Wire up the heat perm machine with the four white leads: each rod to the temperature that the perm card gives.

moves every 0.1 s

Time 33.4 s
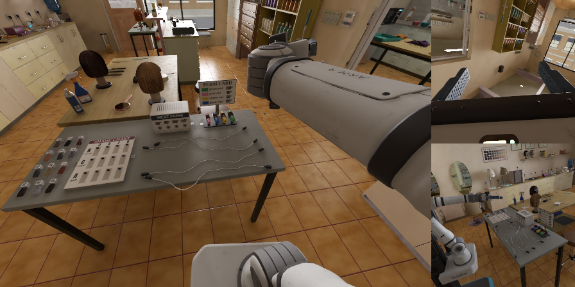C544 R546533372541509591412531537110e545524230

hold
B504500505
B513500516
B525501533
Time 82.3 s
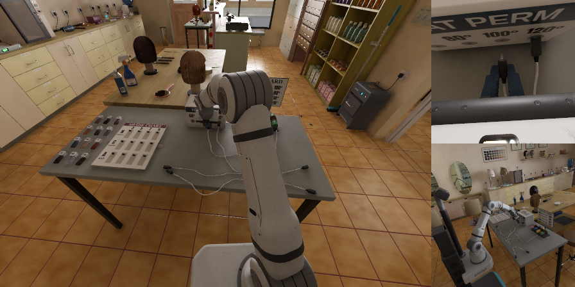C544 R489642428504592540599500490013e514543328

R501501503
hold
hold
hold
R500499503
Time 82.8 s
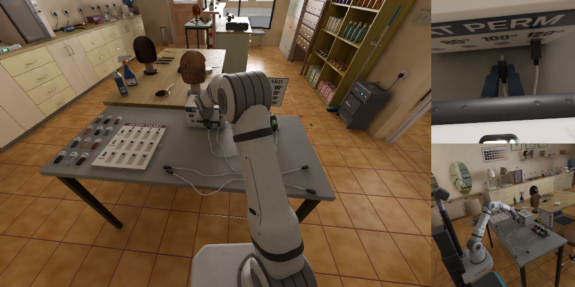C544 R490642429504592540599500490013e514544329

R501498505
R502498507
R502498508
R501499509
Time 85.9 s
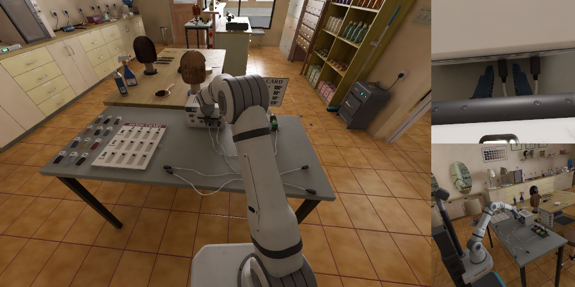C544 R491641434504592539599500490029e514547332

R497488489500499500500
R496485483500496500500
R493486478499492500500
R490487475499489500500
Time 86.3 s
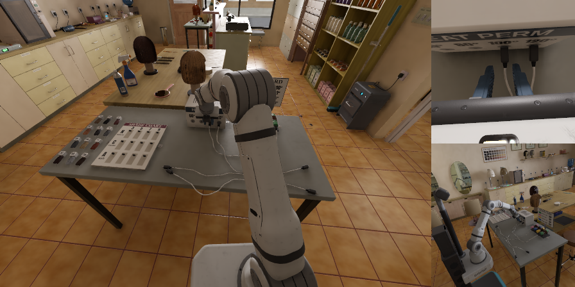C544 R489636428501592539600500496029e515541326

R487491473499486500500
R486493473499483500500
R484495474498482499500
R483496474498481499500
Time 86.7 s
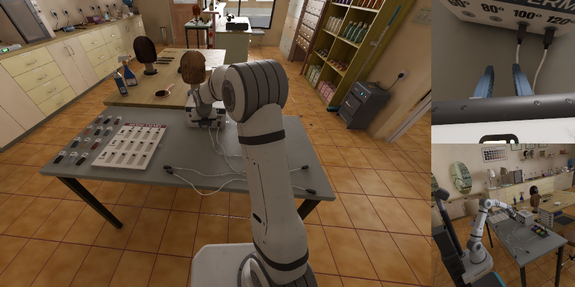C544 R483633417493592537598500519029e516535318

R482498474498481500500
R482498474499482500500
R481500475499482500500
R481500475499482500500
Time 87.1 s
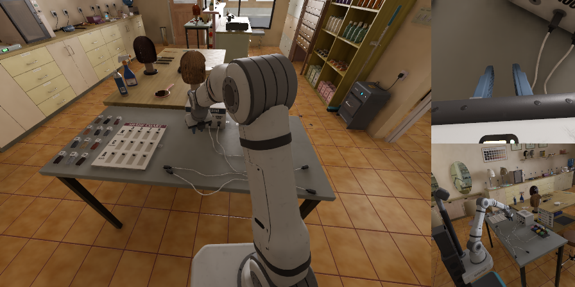C544 R475632405484593533589500545029e516531312

R481501476499482500500
R480501475499482500500
R480502475499481500500
R481503476500481500500
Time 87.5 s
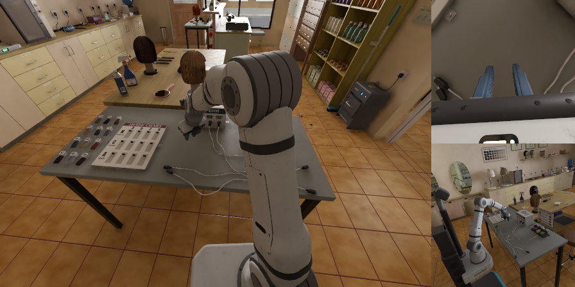C544 R467633395476593526574500568029e515530308

R480504476500482500500
R480504476500482500500
R480505476500481500500
R480505477500482500500
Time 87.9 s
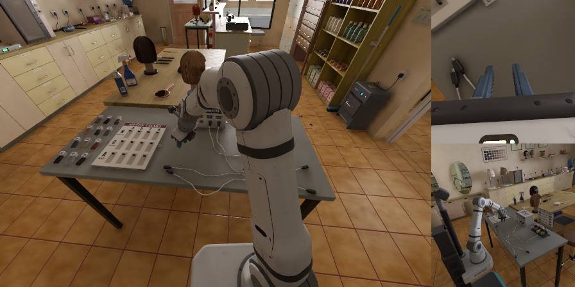C544 R459634386470593520556500583029e514529306

R480507476499482500500
R480508476499482500500
R481509477500482500500
R482509478500482501500
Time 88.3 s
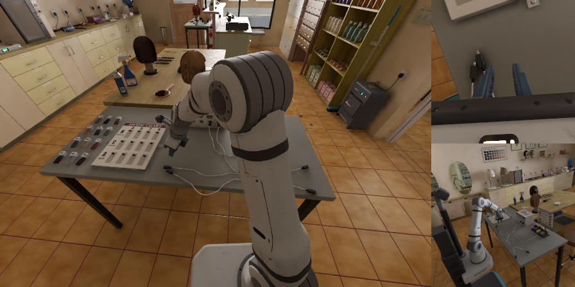C544 R451637376466593511531500595029e511529305

R483510480500483501500
R486511482500486501500
R490509487500491500500
R494506492500494500500
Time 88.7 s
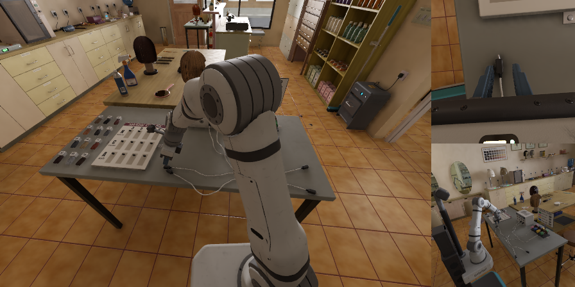C544 R444642367464593503508500600029e507530306

hold
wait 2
R500500500
hold
R499502502500501500500
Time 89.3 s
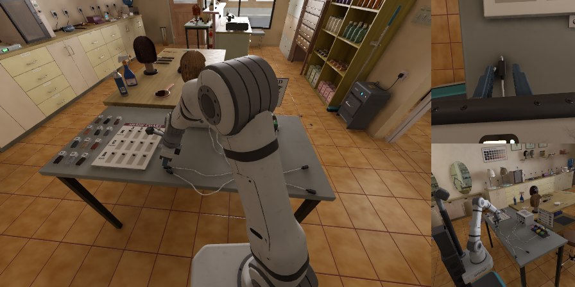C544 R443643366463593502506500600029e507531306

R499505505500502500500
R498508508500503500500
R498510509500503500500
R499510507
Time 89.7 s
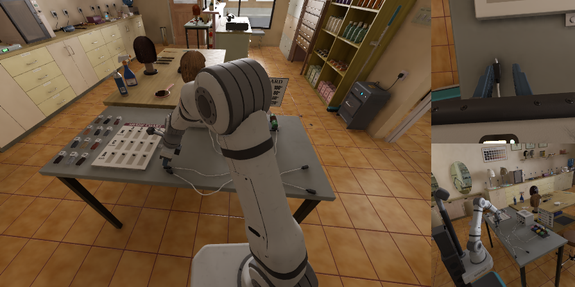C544 R442646369464593504509500600029e505533309

R500508504
R500505501
R500504500
hold
